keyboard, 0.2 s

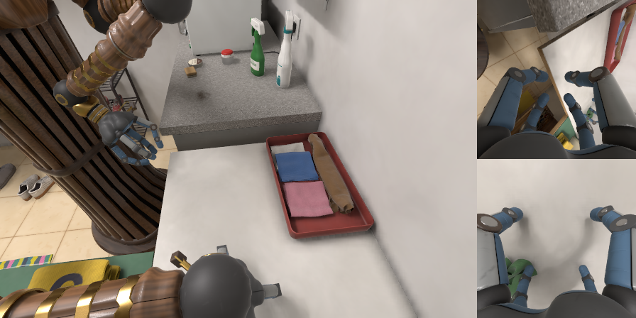R -46 568 96, -2 99 13, 98 -1 18, 170, tips 0 -95 179, 95 0 179, 0 95 179, -95 0 179. L -329 534 535, 65 74 -17, 69 -48 55, 53, tips 0 36 179, 36 0 179, 0 -37 179, -36 0 179. Base. Camera 1419, -4 74 68, 100 5 0

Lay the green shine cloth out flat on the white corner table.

R> r1 w16 L> x1
